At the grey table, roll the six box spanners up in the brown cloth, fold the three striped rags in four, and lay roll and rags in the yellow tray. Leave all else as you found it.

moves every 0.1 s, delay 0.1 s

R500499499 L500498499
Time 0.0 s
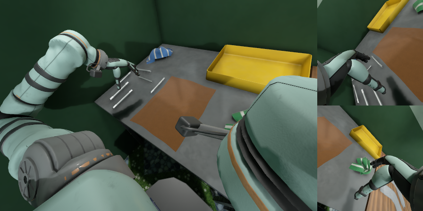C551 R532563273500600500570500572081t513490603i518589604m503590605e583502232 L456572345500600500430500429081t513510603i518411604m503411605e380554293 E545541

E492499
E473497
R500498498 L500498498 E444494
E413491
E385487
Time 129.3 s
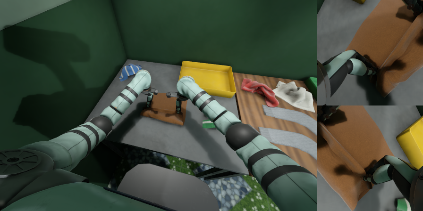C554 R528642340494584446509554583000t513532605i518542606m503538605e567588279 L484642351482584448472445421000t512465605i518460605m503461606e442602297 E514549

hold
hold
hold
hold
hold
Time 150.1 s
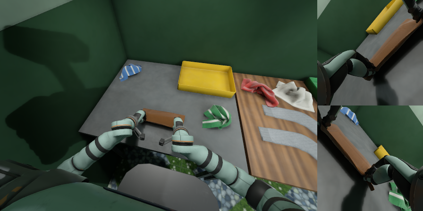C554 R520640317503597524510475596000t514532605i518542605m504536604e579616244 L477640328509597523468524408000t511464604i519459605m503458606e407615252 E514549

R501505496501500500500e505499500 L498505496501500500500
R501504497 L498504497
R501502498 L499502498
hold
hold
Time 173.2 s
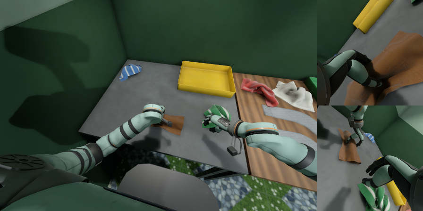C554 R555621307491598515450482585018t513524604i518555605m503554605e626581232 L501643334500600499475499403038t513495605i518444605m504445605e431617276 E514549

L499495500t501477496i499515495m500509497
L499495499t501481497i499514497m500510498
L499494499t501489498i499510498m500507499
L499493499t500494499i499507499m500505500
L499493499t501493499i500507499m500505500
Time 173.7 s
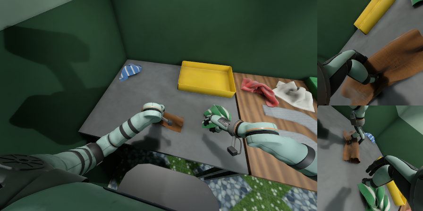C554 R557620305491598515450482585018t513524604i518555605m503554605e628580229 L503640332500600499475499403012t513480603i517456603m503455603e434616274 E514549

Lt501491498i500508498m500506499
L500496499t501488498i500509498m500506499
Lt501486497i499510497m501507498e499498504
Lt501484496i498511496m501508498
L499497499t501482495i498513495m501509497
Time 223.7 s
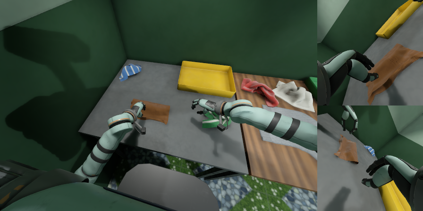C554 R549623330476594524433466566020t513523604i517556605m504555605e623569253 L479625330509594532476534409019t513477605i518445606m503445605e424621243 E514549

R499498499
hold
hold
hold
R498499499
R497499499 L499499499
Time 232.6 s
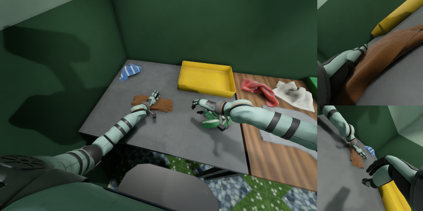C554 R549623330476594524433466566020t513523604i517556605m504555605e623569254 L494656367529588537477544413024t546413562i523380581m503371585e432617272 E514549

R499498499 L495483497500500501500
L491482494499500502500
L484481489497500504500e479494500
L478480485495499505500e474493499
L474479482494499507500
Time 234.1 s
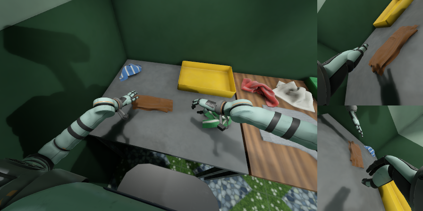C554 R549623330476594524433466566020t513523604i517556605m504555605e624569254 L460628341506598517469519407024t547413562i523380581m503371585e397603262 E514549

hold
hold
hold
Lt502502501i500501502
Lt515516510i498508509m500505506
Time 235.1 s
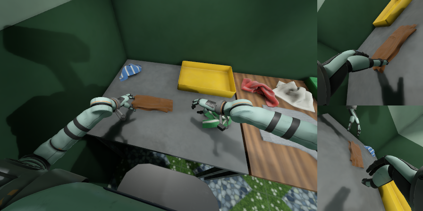C554 R549623330476594524433466566020t513523604i517556605m504555605e623569254 L459628340505598517468517407066t544483604i518406602m503402604e396602261 E514549

Lt483519498
Lt493508498m500503500
R498499499 L500499500t493494500i500509501m500507500
R496499501499502500500t501507499i500497500m500498500 L500500502499500500500t495488501i500514501m500512500
R491500503498506499500t500502500i500500501 L501502504498500500500i500514501m500512500
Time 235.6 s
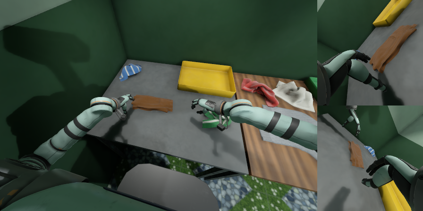C554 R548623330476594524433466566019t513523604i517555605m504555605e623569254 L459628341505599516468517407078t515506605i518416605m503413605e396602261 E514549

R486501505496510498500t500504499i500499500m500499500 L501504506497500501500t499489500i500512500m500511500
R483501508496513497500t501513496i500492498m500496499 L502505509496500501500t499490500i500512500m500512500
R481502510496514497500t500501500i500498500m500499500 L503506510496500501500t500489500i500511500m500512500
R479502510495515497500t500506499i500495499m500498500 L503506510496500501500t500489500i500512500m500512500
R478502510495516497500t499492502i500503501m500502501 L502505509497500501500t500490500i500512500m500512500
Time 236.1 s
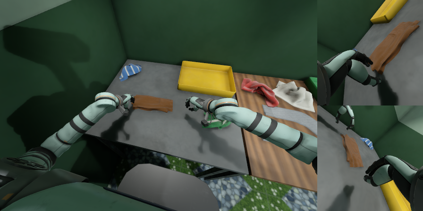C554 R538625335486597520451476584007t513532603i517551605m504552605e612584259 L460632346503600509468509406039t513487605i518437606m503434606e399602269 E514549

R478502510495515497500 L502504506497500501500t500490500i500506500m500513500
R479502509495515496500 L502503504498500501500t500490500i500506500m500506500
R480503509495515497500 L501503503499500501500t500495500m500505500
R482504509496515498500 L501503502499500501500t500499499i500502499m500502499
R483506508495515498500 L502503501t500494498i500505499m500504499
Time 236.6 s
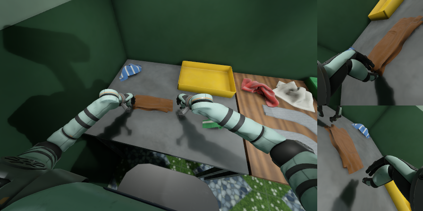C554 R528627340495599513474486595015t512526604i517553605m504553605e598590267 L460634349502600505468505405018t513476605i518447606m503445606e401602272 E514549

R485508508495516499500 L502503501499500500500t500498500i499500500m500501500
R486508508495515499500 L501503501498500500500i500499500
R486508507495514499500 L501503501
R488509506496513499500 L502503502499500501500
R491511504497511500500 L502502502499500501500
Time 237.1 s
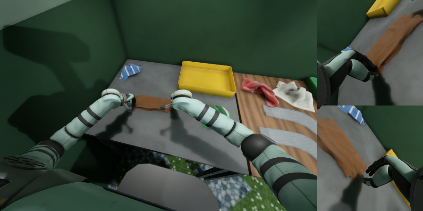C554 R519633345500600502504498600015t512526604i517553605m504553605e577594273 L461637350501600502468502405015t513475605i518447605m503447605e403603273 E514549

R495511502498507500500 L501502501
R497510501499503500500 L501502500499500500500
R499508500 L501501500
R500506499 L501501500
R501503498 L501500500500500501500
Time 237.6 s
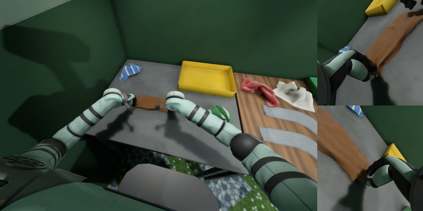C554 R518638346500600500511500599015t512526604i517553605m504553605e572595274 L461639351501600500468501405015t513475605i518447605m503447605e404603274 E514549

hold
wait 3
R501498499 L501498499
R502498499
L501498498
hold
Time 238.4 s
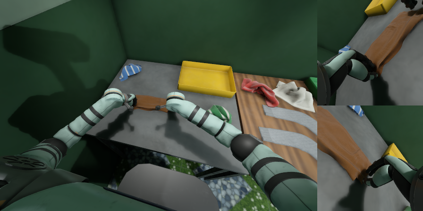C554 R518639346500600500511500599015t512526604i517553605m504553605e572595273 L462639351500600500468500405015t513475605i518447605m503447605e404603275 E514549

L501498499
hold
R501499499
R501500499 L501500499
R501502499 L501502499
R501504499 L500503498
R502505499e500498501 L500505498
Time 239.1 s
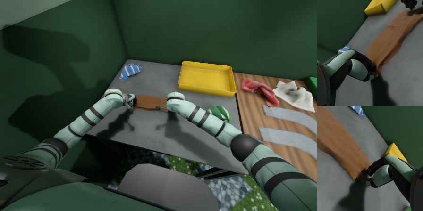C554 R518640346500600500511500599015t512526604i517553605m504553605e572595273 L462640351500600500468500405015t513475605i518447605m503447605e404603274 E514549

R502506498e500498501 L501506499
R502506498e499500500 L501506499
R502506499e499501500 L500506498
R501504499 L500504498
R501502499 L501502499
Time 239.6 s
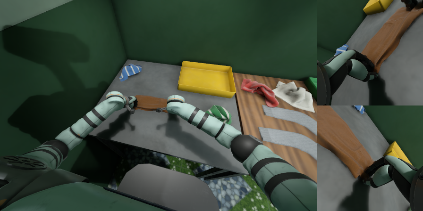C554 R519645346500600500511500599015t512526604i517553605m504553605e572596273 L462645351500600500468500405015t513475605i518447605m503447605e405605273 E514549

R501501499
hold
Ri501500500
hold
Lt501500499
Rt500504500i500496500m500495500 Lt501494500i500504501m500505500
L500501500i500504500
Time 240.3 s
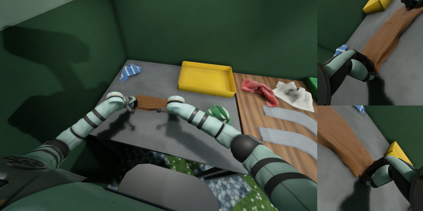C554 R516646349500600500510500599015t512525604i518553605m504553605e570597275 L459646352500600500468500405015t512475605i518447605m503447605e403606275 E514549

R501501500t500505500i500496500 L500501500t500495500i500505500m500505500
Rt500505500i500496500m500495500 L500501500t500495500i500506500m500505500
R501501501i500496500 Lt500494500m500505500
Rt500506500i500495500m500495500 L501501501i500506500m500505500
R501501501t500507499i500495500m500495500 L501502501t500493500i500506499m500506500
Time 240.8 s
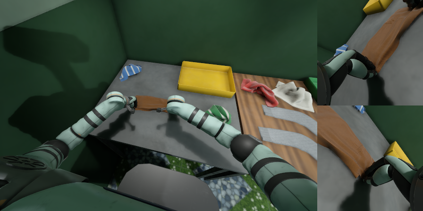C554 R516646349500600500510500599006t512528605i518547605m504546605e570596276 L459646353500600500468500405002t513469605i518454606m503454606e403606276 E514549

R501501501t500508499i500495499m500495500 L500502501t500491499i500507499m500506500
R501501501t500508499i500495499m500495500 L500502501t501488497m500503499
R501501501i500495499m500496500 L500502502t502474491i498514494m501508496
Rt500508499 L500502501t505462481i497520488m501513492
Rt502517494i498492496m500495497 Lt506459478i496522487m501515492
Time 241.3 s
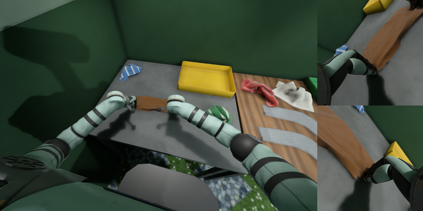C554 R516646350500600500510500599000t512532606i518542605m504540606e570596276 L459646354500600500468500405000t512466606i518461604m503458606e403605276 E514549

R501502500t504531487i497484492m501490495 Lt506460478
Rt506540478i496477487m502486492
Rm502487492
Lm501511493
R501500499
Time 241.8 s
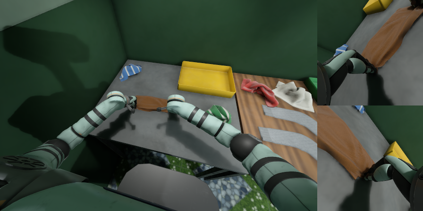C554 R517646350500600500510500599000t512535606i518541605m503539606e570596276 L459646354500600500469500405000t511460604i518462604m504462605e404606276 E514549

R501499498 L500498499
R500497497 L500496498
R499495496 L500495497
R499492495 L499493496
R499492494 L499492496
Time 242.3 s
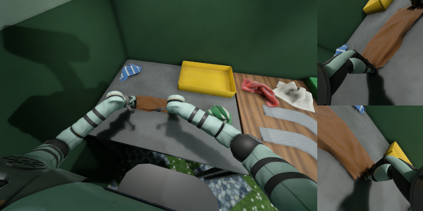C554 R519644347500600500511500599000t512535605i518541605m503538605e572595273 L462644351500600500468500405000t511459604i518462604m503462605e405604274 E514549

R498493494 L499493495
R498493494 L499494495
R498494493 L499494496
R498494492 L499494496t502504500i500496501m500496500
R498494492 L499494495t501504500m500496501
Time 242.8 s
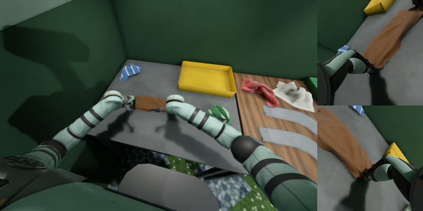C554 R518641344500600500511500599000t512535605i518541605m503538605e573596272 L461641349500600500468500405000t511459604i518462604m503462605e403603273 E514549

R498495492 L499494495i501497501
R498495492 L500494495t501495497i500504499m499500500
R498495493 L500495496t501496498i500504499
R499496495 L500496497t500501500i500501500m499499501
R500498497 Lt500503500i500499500m500498501
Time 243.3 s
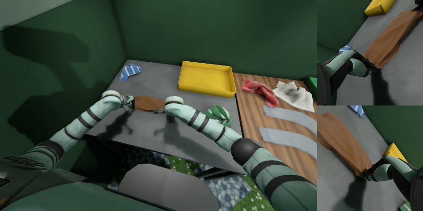C554 R516639340500600500511500599000t512535605i518541605m503538605e573598271 L460639348500600500468500405000t511460603i519459605m502460605e402603272 E514549

R500498498 Lt500503500
hold
Lt499500500
Li501499501
Lm499498501
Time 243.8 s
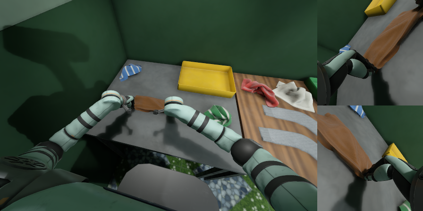C554 R516638340500600500511500599000t512535605i518541605m503538605e573598271 L460639347500600500468500405000t511462603i519460605m503460605e402603272 E514549

Li501498501
L500498498t500501500
R500498497
R499498495 L499498497
R499498494 L499498495
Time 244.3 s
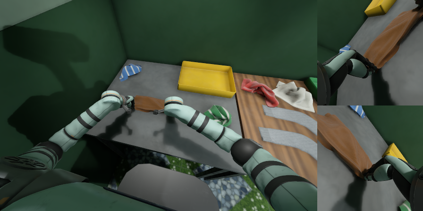C554 R516638340500600500511500599000t512535605i518541605m503538605e573598270 L460639347500600500468500405000t511461603i520458605m502459605e402603272 E514549

R499498492 L499498494
R498498491 L499497494
R498498491e500501499 L499497494
R498498492e500501500 L498498494
R497498492e499502499 L498498494
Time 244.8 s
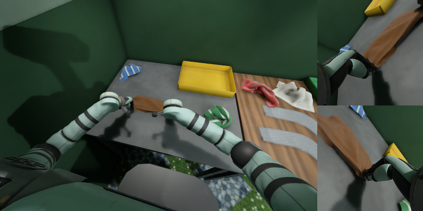C554 R514638336500600500511500599000t512535605i518541605m503538605e573600269 L459638345500600500468500405000t511461603i520459605m502458606e400602270 E514549

R497498491 L499498494
R498498491 L499497494
R498498491 L499498494
R498498491 L499498494
R498498492 L499497494
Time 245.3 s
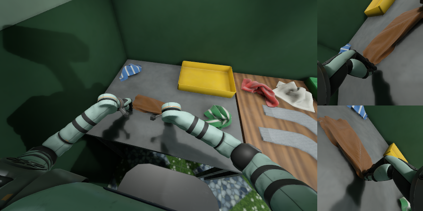C554 R513637332500600500511500599000t512535605i518541605m503538605e573601267 L458638342500600500468500405000t511462603i520459605m502458606e398602267 E514549

R499498494 L499498496i499500500m501500500
R500498496 L499499497
R500498497 L500498498
Lt500500499
Li501501500
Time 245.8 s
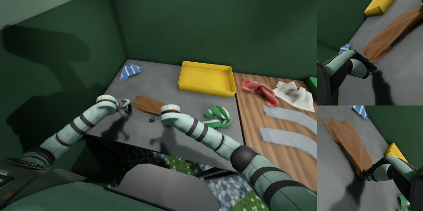C554 R512637329500600500511500599000t512535605i518541605m503538605e573603266 L457638340500600500468500405000t511462603i519458605m503458606e397602266 E514549

Lt500499500
Lt500499500
hold
Li499500500
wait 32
L503499501
L506500505
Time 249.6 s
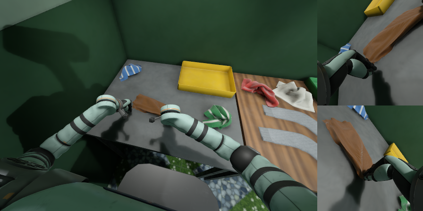C554 R512637329500600500511500599000t512535605i518541605m503538605e573603266 L457638340500600500468500405000t511461602i520458606m503458606e397602266 E514549

L509501509
L511501512i500501500
L512501513
L512502512
L509503508
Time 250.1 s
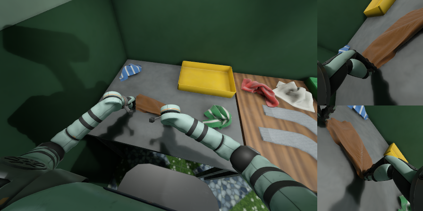C554 R512637329500600500511500599000t512535605i518541605m503538605e572603266 L463640347500600500468500405000t511461602i520459605m503458606e404604273 E514549

L505503504
L502505502
L501506500
L501506499
L501505499
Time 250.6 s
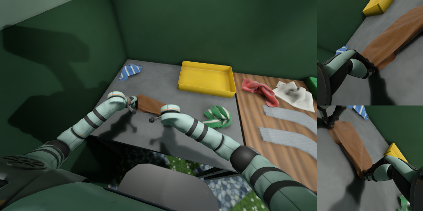C554 R512637329500600500511500599000t512535605i518541605m503538605e572603266 L464643349500600500468500405000t511461602i520459605m503458606e406605274 E514549

L500504499t501491497i499507497m500506498
L500502499t503478492i497515493m502510496
Lt505468483i496521488m502513493
Lt505468482i496519488m501513493
L501501499t506467481i498520488
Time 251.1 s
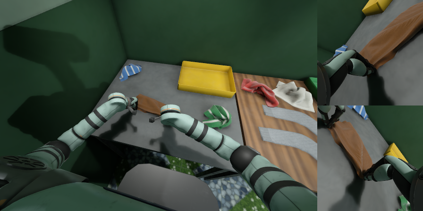C554 R512637329500600500511500599000t512535605i518541605m503538605e572603266 L464645349500600500468500405000t511459603i517463604m505460606e406605273 E514549

hold
hold
L500500498t507468481i497521487m501513492
L500500497
L499501496
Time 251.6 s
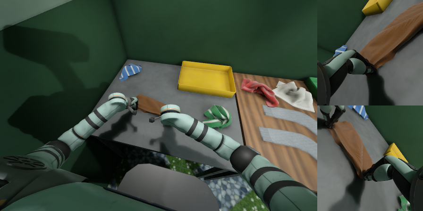C554 R512637330500600500511500599000t512535605i518541605m503538605e572603266 L464645349500600500468500405000t511458604i518462604m503460605e406605273 E514549

L498500495
L498500493
L498500493
L498500493
L497500493
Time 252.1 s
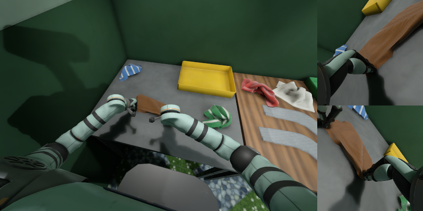C554 R512637329500600500511500599000t512535605i518541605m503538605e572603266 L463645347500600500468500405000t511457603i518462604m503461605e405605271 E514549

L497500493
L498500493
L498500493
L497500492
L497500492
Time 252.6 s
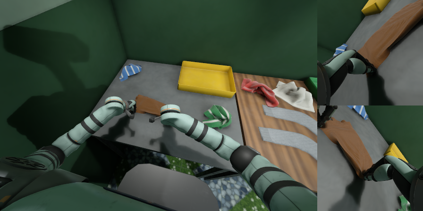C554 R512637329500600500511500599000t512535605i518541605m503538605e572603266 L462645344500600500468500405000t511457603i518462604m503461605e403605269 E514549

L497500493
L498500493
L498500494
L498500495
L499500496
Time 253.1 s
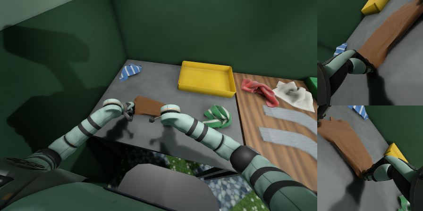C554 R512637329500600500511500599000t512535605i518541605m503538605e572603266 L460645341500600500468500405000t511457603i518462604m503461605e401605266 E514549

hold
hold
L500500498
hold
L499500497
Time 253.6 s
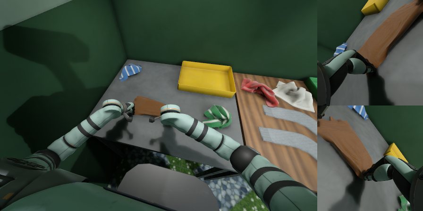C554 R512637329500600500511500599000t512535605i518541605m503538605e572603266 L460645340500600500468500405000t511457603i518462604m503461605e401605265 E514549

R500499498 L499500496
R500500497 L499500495
R500500496 L498500494
R500499496 L498500493
R499499495 L498500493
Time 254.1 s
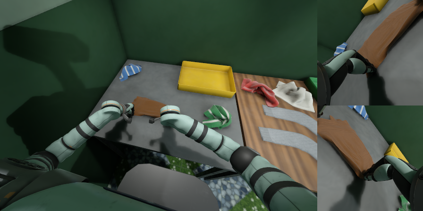C554 R511638328500600500511500599000t512535605i518541605m503538605e572603266 L460645338500600500468500405000t511457603i518462604m503461605e400605264 E514549

R499500495 L498500493
R500500496 L497500492
R500500496 L498500492
R500500495 L498500492
R500500495 L498500492
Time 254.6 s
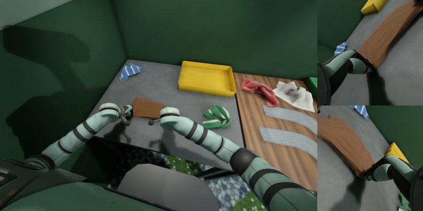C554 R511638327500600500511500599000t512535605i518541605m503538605e572604265 L458645335500600501468500405000t511457603i518462604m503461605e398605261 E514549

R500500496 L498500493
R500500496 L498500494
R499499496 L498500494
hold
R500499498 L499500497
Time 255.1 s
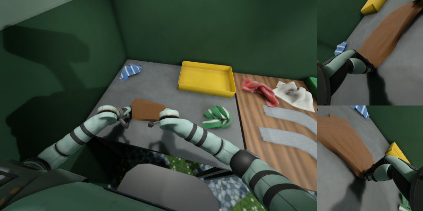C554 R510639325500600500511500599000t512535605i518541605m503538605e572605263 L457645332500600500468500405000t511457603i518462604m503461605e397604258 E514549

hold
hold
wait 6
R501499498 L500499498
R500501498 L500498498
R500503497 L500496499
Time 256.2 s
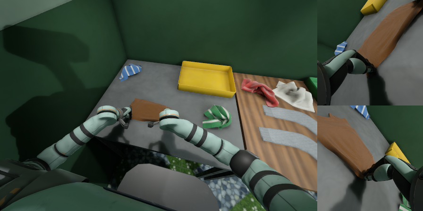C554 R510639325500600500511500599000t512535605i518541605m503538605e572605263 L457645332500600500468500405000t511457603i518462604m503460605e397604258 E514549

R499504496 L500494499m502513493
R499504496e501499500 L501492499
R499505496e501499500 L501491499
R500505495e500501499 L501492499
R499505495 L501493499t501506501i500496502m500498500
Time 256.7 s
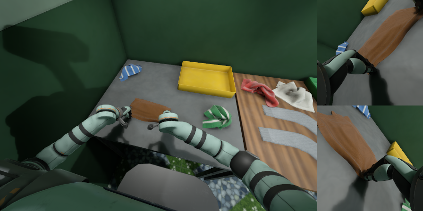C554 R510642323500600500511500599000t512535605i518541605m503538605e572606263 L457642332500600500468500405000t511457603i518462604m503461606e396603258 E514549

R499503497 L500494499i501496502
R500501498 L500495499t500506500m500498500
Li501498501
Lt500505500i501498501m500499500
L501499499t499503500i502498501
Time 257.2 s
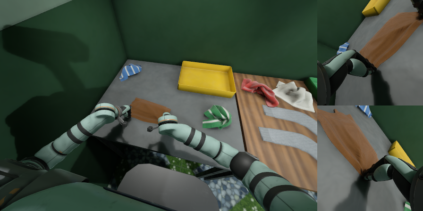C554 R509644322500600500511500599000t512535605i518541605m503538605e572606262 L457640332500600500468500405000t511460602i519460605m503459606e396603259 E514549

Lt499502500m500499500
Lt499501500i502499500m499500500
Rt504531484i497482490m501492495 Lt499504501i501496502m499497501
Rt502511494i499497497m500505498 Lt498514502i502488503m500488502
Rt501491499i499509500m500515500 Lt498522502i501480503m500482502
Rt500486500i499516501 Lt499521501i501484501m500486500
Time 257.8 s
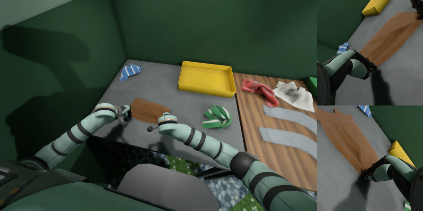C554 R509644322500600500511500599000t512536605i518543605m503541604e572606262 L457640332500600500468500405000t510466603i521455606m502452606e396603259 E514549

Rt501483500i499515500m500516501 Lt501513500i500486500m501489499
Rt500490500i500509500m500508501 Li499490499m501495499
Rt500497499i500502499m500504500 Lt502502500i498496498
Rt500501500
Rt500501500i500499500m500499500 Lt501500501i498501499
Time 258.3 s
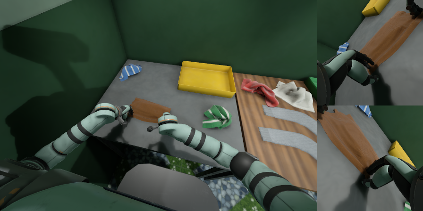C554 R509644322500600500511500599023t513521604i517557605m503557605e572606262 L457640332500600500468500405032t511483603i520438606m503439606e396603259 E514549

hold
hold
Lt501499500
Li499500499
Lt501500500
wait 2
R501497499t500496500i500504500m500505500 L501497501
R501495499 L502495503
R500492499t500496500 L502493505
